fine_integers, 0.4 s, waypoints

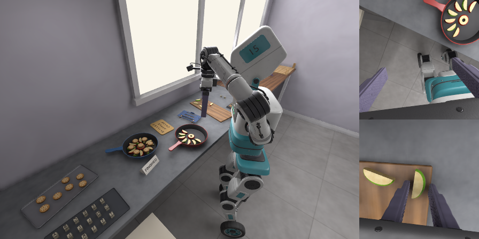R 331 -735 891, 1 0 -100, -74 -67 -1, 37. L 326 164 1294, 0 0 -100, 0 -100 0, 128. Base. Camera 328 895 1718, 14 -81 -57, -99 -17 0
33139,-73501,89117,-28663,12731,-76,3708,32554,16365,129420,31411,0,6,12800,0,0,0

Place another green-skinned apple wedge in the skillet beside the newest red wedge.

33107,-73494,88897,-28612,12856,-73,2008,32550,16369,129419,31415,-1,5,12800,-26,0,0
